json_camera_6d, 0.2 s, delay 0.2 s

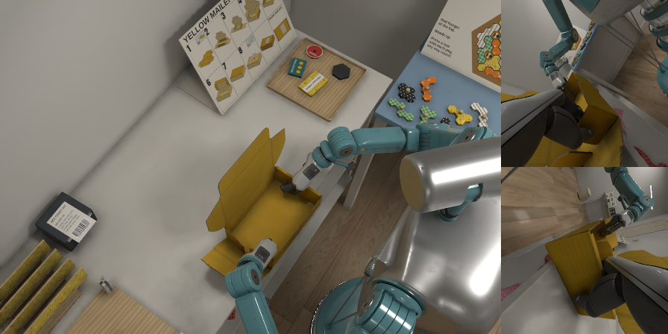R 117 49 1719, -44 17 88, -58 70 -43, 3, tips 19 39 122, 30 56 124, 5 57 124. L 24 243 1589, -17 19 97, -61 75 -25, 0, tips 15 -39 123, 21 -50 125, 5 -50 125. Base. Camera 2365, 1 -47 -88
{"right": {"position": [0.117, 0.049, 1.719], "rotation": [0.685, 0.698, 0.209, -0.578, 0.696, -0.427], "gripper": 0.003, "thumb": [0.019, 0.039, 0.122], "index": [0.030, 0.056, 0.124], "middle": [0.005, 0.057, 0.124]}, "left": {"position": [0.024, 0.243, 1.589], "rotation": [0.771, 0.637, 0.015, -0.613, 0.748, -0.255], "gripper": 0.000, "thumb": [0.015, -0.039, 0.123], "index": [0.021, -0.050, 0.125], "middle": [0.005, -0.050, 0.125]}, "base": [0.000, 0.000, 0.000]}

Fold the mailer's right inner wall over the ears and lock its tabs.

{"right": {"position": [0.118, 0.051, 1.721], "rotation": [0.692, 0.692, 0.206, -0.575, 0.700, -0.423], "gripper": 0.000, "thumb": [0.020, 0.072, 0.104], "index": [0.020, 0.035, 0.113], "middle": [0.005, 0.049, 0.119]}, "left": {"position": [0.024, 0.244, 1.591], "rotation": [0.769, 0.639, 0.017, -0.614, 0.746, -0.257], "gripper": 0.000, "thumb": [0.018, -0.074, 0.103], "index": [0.018, -0.023, 0.109], "middle": [0.005, -0.036, 0.117]}, "base": [0.000, 0.000, 0.000]}
